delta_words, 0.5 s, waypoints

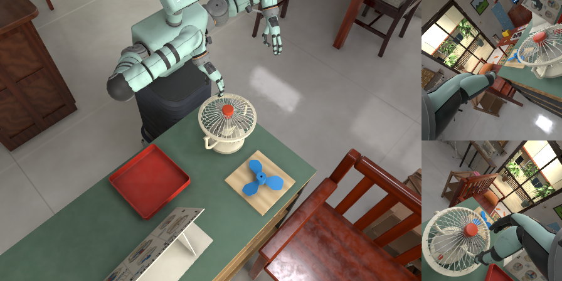R 18 920 805, -1 100 0, 69 1 -73, 59, tips 13 5 106, 18 76 106, 3 79 105. L 251 921 1035, 0 100 -6, -40 6 91, 8, tips 41 -72 67, 18 -92 103, 3 -92 105. Base. Camera 1230, 1 85 53, 100 -1 0

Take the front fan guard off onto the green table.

R right 59 down 66 near 24 tipright 1 open 5t500495499i500502498m500498500 L left 52 down 64 near 17 tipnear 5 cw 24 open 1t500500500i500500500m500500500 B500500500
